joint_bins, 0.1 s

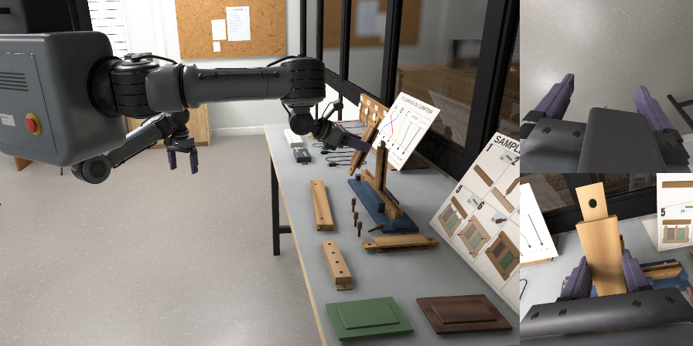R joints 92 60 -108 92 -70 -66 -3, 593 -567 195, 50 -77 -40, -84 -54 -1, 45. L joints 23 -9 -9 87 -14 -112 25, 533 102 35, 0 0 -100, 0 -100 0, 94. Torso joints 417. Base. Camera -568 -884 578, 80 47 -37, 50 -87 -4

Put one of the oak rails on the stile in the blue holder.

127 113 115 110 151 118 119 99 128 128 128 128 128 128 128 255 128 128 128 128
